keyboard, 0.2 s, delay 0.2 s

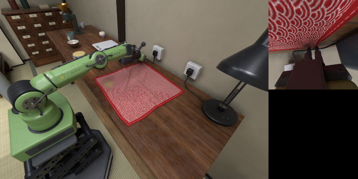R 88 495 883, 43 65 63, -83 0 56, 14. Camera 1295, 2 68 73, 100 -3 0

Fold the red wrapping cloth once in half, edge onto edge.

> d1 x7
